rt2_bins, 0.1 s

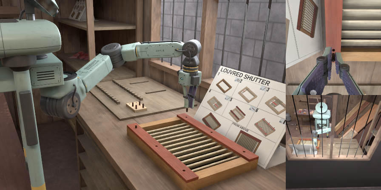R 761 -68 115, 0 0 -100, -100 0 0, 7. Base. Camera 56 -994 541, 43 84 -32, 89 -46 1

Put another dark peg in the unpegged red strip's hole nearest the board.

0 128 128 122 128 128 128 255 128 128 128
